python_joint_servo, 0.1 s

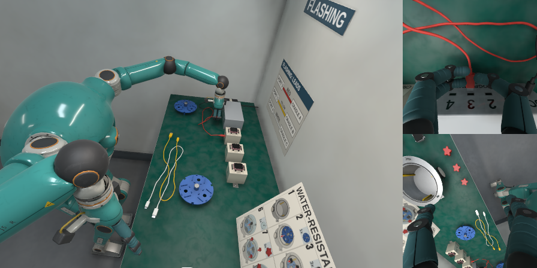R joints 118 118 -57 113 120 -115 -123, 337 -428 278, -1 0 -100, -90 43 0, 126, tips 0 -75 146, 12 74 147, -12 74 147. L joints 108 70 -85 64 100 -82 -76, 630 385 31, 1 1 -100, 6 100 1, 8, tips 0 15 129, 12 -8 129, -12 -12 130. Torso joints 373. Base. Camera 499 -629 769, 4 76 -65, 99 3 10
right.servo_j([2.059, 2.054, -0.996, 1.964, 2.091, -2.006, -2.152])
right.gripper.move(0.126)
right.move_thumb(0.000, -0.075, 0.146)
right.move_index(0.012, 0.074, 0.147)
right.move_middle(-0.012, 0.074, 0.147)
left.servo_j([1.893, 1.227, -1.476, 1.122, 1.745, -1.425, -1.321])
left.gripper.move(0.008)
left.move_thumb(0.000, 0.015, 0.129)
left.move_index(0.012, -0.008, 0.129)
left.move_middle(-0.012, -0.012, 0.130)
torso.move(0.373)
base.move(0.000, 0.000, 0.000)

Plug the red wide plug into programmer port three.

left.servo_j([1.888, 1.223, -1.472, 1.108, 1.750, -1.421, -1.324])
left.gripper.move(0.000)
left.move_thumb(0.000, 0.003, 0.122)
left.move_index(0.012, 0.000, 0.125)
left.move_middle(-0.012, -0.001, 0.125)
